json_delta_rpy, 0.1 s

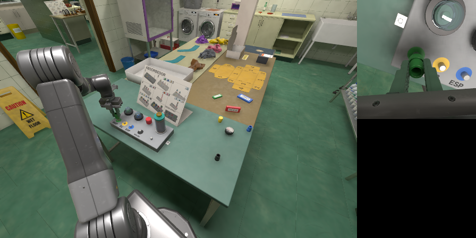R 578 -334 92, -1 0 -100, -82 -57 0, 21. Base. Head -52 45. Camera -118 -66 696, 43 -56 -71, -79 -62 0

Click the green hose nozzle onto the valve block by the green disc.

{"arm": {"position": {"x": 0.1, "y": -0.1, "z": -2.9}, "grip": 0.00}}
